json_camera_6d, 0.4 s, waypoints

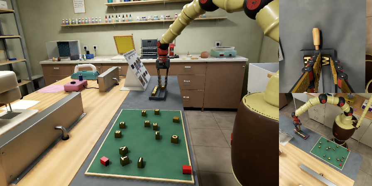R 165 -59 1265, 3 95 30, 98 4 -22, 24. Base. Camera 400, -4 -95 -32
{"arm": {"position": [0.165, -0.059, 1.265], "rotation": [0.219, -0.304, 0.927, 0.975, 0.035, -0.219], "gripper": 0.024}, "base": [0.000, 0.000, 0.000]}

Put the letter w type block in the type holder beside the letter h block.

{"arm": {"position": [0.166, -0.057, 1.266], "rotation": [0.219, -0.311, 0.925, 0.975, 0.035, -0.219], "gripper": 0.038}, "base": [0.001, -0.001, 0.000]}
